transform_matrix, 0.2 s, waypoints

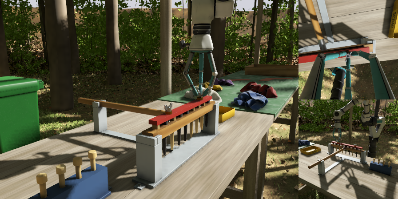R 184 -627 189, 0 0 -100, -100 1 0, 15, tips 0 -13 200, 11 7 200, -13 8 200. Base. Camera 636 206 369, -29 -93 -21, -95 30 -1
matrix: -0.009 -1.000 0.003 0.184 -1.000 0.009 -0.001 -0.627 0.001 -0.003 -1.000 0.189; gripper: 0.015; thumb: 0.000 -0.013 0.200; index: 0.011 0.007 0.200; middle: -0.013 0.008 0.200
base: 0.000 0.000 0.000

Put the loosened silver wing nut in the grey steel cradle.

matrix: -0.009 -1.000 0.003 0.184 -1.000 0.009 -0.001 -0.626 0.001 -0.003 -1.000 0.193; gripper: 0.000; thumb: 0.000 -0.010 0.199; index: 0.007 0.004 0.198; middle: -0.009 0.005 0.199
